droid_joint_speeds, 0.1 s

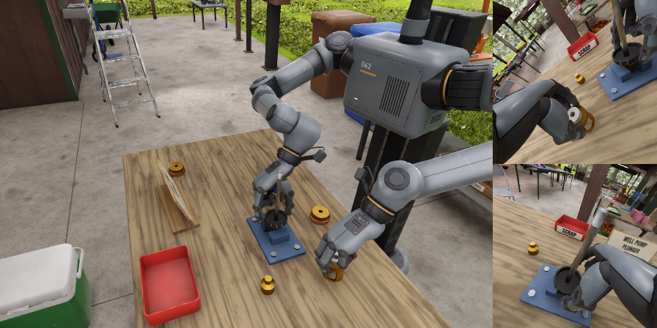R joints 60 26 -52 91 -147 82 -93, 583 89 74, 5 31 -95, 96 -28 -4, 38, tips 17 9 123, 27 83 125, 6 44 75, -13 40 66. L joints 97 91 -123 127 42 -36 78, 548 269 66, -1 0 -100, -100 8 1, 38, tips 16 -20 123, 26 -75 125, 6 -74 124, -14 -42 56. Torso joints 603. Base. Camera 947 519 625, -45 -68 -58, -84 54 1

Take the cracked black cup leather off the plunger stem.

[0.00, -0.02, -0.01, -0.03, -0.01, -0.02, 0.01, 0.66, 0.000, 0.018, 0.000, -0.003, -0.020, 0.000, 0.000, 0.000, 0.000, 0.000, 0.000, 0.000, 0.00, 0.00, 0.00, 0.00, 0.00, 0.00, 0.00, 0.76, 0.000, 0.000, 0.000, 0.000, 0.000, 0.000, 0.000, 0.000, 0.000, 0.000, 0.000, 0.000, 0.000, 0.000, 0.000, 0.00]
